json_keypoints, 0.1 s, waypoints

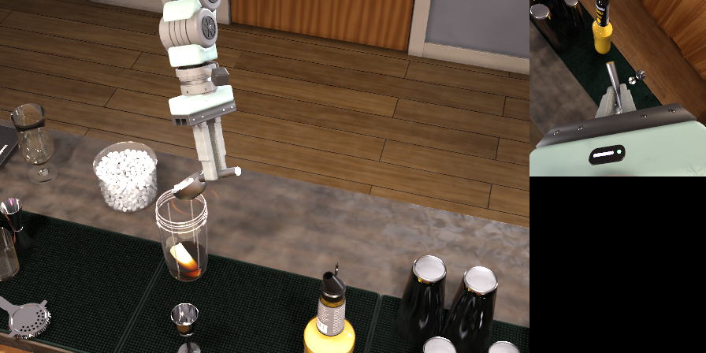R 913 83 328, 44 28 -85, 83 -48 28, 14. Base. Camera 1928 438 1361, -69 -18 -70, -24 97 -1
{"arm": {"points": [859.7, 49.5, 430.4, 898.9, 90.7, 323.4, 926.9, 74.4, 332.7]}, "base": [0.0, 0.0, 0.000]}

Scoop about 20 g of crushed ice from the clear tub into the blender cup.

{"arm": {"points": [859.7, 50.3, 431.2, 905.1, 88.6, 326.5, 921.7, 78.9, 332.1]}, "base": [-0.5, -0.5, 0.000]}
